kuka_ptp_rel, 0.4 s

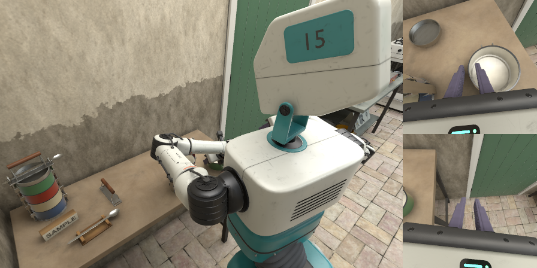R joints 12 60 -6 124 -135 77 33, 514 -360 154, 66 0 -75, 0 -100 0, 22. L joints 80 5 -108 95 -142 81 107, 520 -29 42, 64 3 -77, 5 -100 0, 28. Torso joints 351. Base. Camera -259 423 831, 73 -38 -57, -45 -89 2

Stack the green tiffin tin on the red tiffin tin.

L: PTP_REL {A1 -0.04, A2 0.04, A3 -0.04, A4 -0.09, A5 -0.04, A6 -0.10, A7 -0.04}
L: GRIP(0.5)
